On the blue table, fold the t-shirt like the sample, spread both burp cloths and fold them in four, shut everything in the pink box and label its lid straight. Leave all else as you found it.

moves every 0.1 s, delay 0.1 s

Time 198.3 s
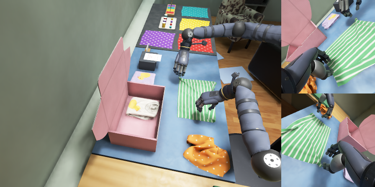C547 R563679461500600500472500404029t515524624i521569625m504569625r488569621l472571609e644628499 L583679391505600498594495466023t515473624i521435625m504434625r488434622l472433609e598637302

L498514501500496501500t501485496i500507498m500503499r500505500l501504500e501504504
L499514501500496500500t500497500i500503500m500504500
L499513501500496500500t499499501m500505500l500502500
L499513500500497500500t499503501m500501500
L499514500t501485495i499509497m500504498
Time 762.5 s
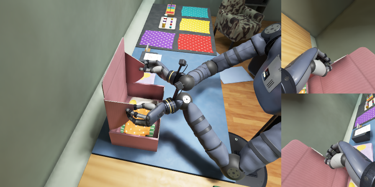C547 R500635416400504495495500600005t515539624i520560622m502558629r487557624l472583610e597662449 L489635354403504526526499597002t514463624i522446626m503446625r487448621l473445608e587671313

Rt500497500i500505501m501503499r500504500 Lt500502500i500496500m500496500r500495500l500495500
Rt500491500i500509502m501507498r500508499l501504500 Lt500507500i500491500m500491500r500490500l500492500
Rt500491500i500509502m501510498r500508499l501502500 Lt500508500i500488499m500490499r500488500l500491501
Rt500493500i501506502m501508497l500501500 Lt501506500i499489498m501490499l499492501
Rt500496500i501501501m500503496r500503499 Li499493499
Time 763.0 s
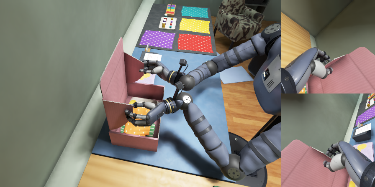C547 R500635416400503493493501600025t515530624i520571624m504570627r487567623l473589609e597663449 L489635354404504527527499596021t514470624i522434625m503434625r487435621l473434609e587671313

Ri501498500m500497498l499499500 Li499500500m502497500r501499500
Ri500496500m500496500r500499499l500496500 Lt500501501i500503501m501500501
Ri500496500m500496501l501492500 Li500504501m500503501
Rm500496500l501491499
Rm500497500l499496499 Li500503500
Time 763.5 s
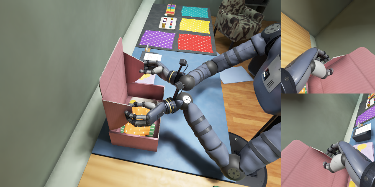C547 R500635416400503493493501600025t515528624i521568625m504568625r487568621l473580611e597663449 L489635354404504527527499596026t515473625i521432626m504432626r488433621l472431609e587671313

Ri500498501m500497500l499497499
Rl499496499 Lm500502499
Rl500494499 Li500502499
Rl500494500
Ri500499499
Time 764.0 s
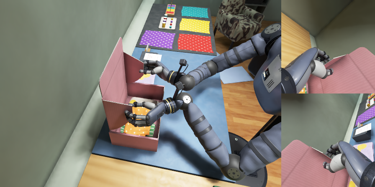C547 R500635416400503493493501600024t515528624i521567626m504566626r487567621l472572609e597663449 L489635354404504527527499596024t515473625i521434625m504433625r488433621l472431609e587671313

Rm500498499
Ri500500499
hold
hold
Rm499499499
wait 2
Rt500490501i500510501m500510500r500509500l500510500 Lt500508500i500492500m501492500r500492500l500492500
Rt500487501i500513501m500513500r500512500l501513500 Lt500513500i500485500m501488500r500488500l500487500
